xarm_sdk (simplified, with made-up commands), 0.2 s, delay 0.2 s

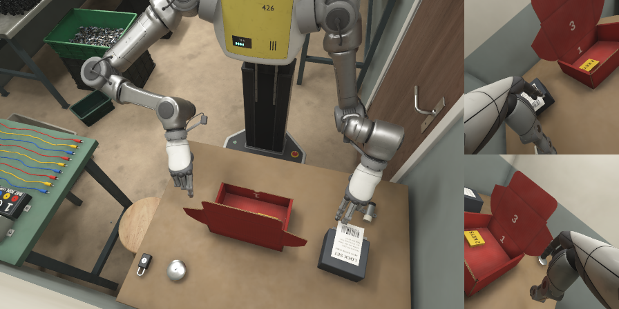R 594 -90 1014, 23 9 -97, 90 37 25, 40, tips 12 12 134, 16 89 135, 7 47 80, -11 44 71. L 509 378 967, 0 0 -100, -99 17 0, 104, tips 9 10 133, 26 -110 136, 7 -113 135, -11 -43 71. Base. Camera 925 203 1808, -49 -21 -84, -28 96 -7
right.set_servo_cartesian([593.7, -90.4, 1013.8, 165.7, 0.0, 112.3])
right.set_gripper_position(332)
right.move_thumb(12.2, 11.6, 133.7)
right.move_index(16.5, 89.3, 135.5)
right.move_middle(7.0, 47.3, 80.1)
right.move_ring(-10.8, 43.7, 71.2)
left.set_servo_cartesian([509.1, 378.2, 967.4, 179.8, -0.2, -99.8])
left.set_gripper_position(850)
left.move_thumb(8.7, 10.5, 132.9)
left.move_index(25.8, -110.4, 135.5)
left.move_middle(6.6, -112.9, 135.2)
left.move_ring(-11.0, -43.3, 71.1)
base.move(0.0, 0.0, 0.0)

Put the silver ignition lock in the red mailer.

right.set_servo_cartesian([593.5, -89.8, 1014.0, 165.7, 0.0, 112.3])
right.set_gripper_position(331)
right.move_thumb(12.9, 11.8, 133.7)
right.move_index(16.5, 89.4, 135.5)
right.move_middle(6.7, 47.3, 79.8)
right.move_ring(-10.8, 43.7, 71.4)
left.set_servo_cartesian([486.2, 452.6, 951.0, 180.0, -0.4, -103.4])
left.move_thumb(8.9, 10.1, 133.0)
left.move_index(26.0, -112.5, 135.3)
left.move_middle(7.2, -112.6, 135.7)
left.move_ring(-11.0, -43.6, 71.1)
base.move(0.1, 0.0, 0.0)
